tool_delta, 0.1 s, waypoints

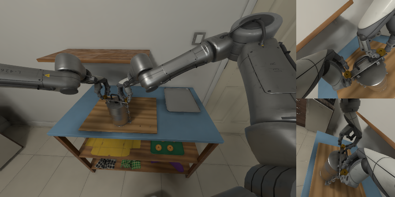R -121 343 431, 0 100 -1, -80 0 60, 18, tips 16 33 134, 25 66 135, 7 67 135, -11 46 60. L -253 339 463, 0 100 0, -24 0 -97, 28, tips 15 -29 134, 25 -73 136, 7 -73 136, -11 -43 71. Base. Head -14 38. Camera 552, 0 62 79, 100 0 0

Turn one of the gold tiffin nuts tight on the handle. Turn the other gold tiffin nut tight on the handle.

R500500500499499501485t499516495i499494498m500493498r500498501 L501501502501500473499t500500500i500500500m500500500r500500501 B500500500 E501500
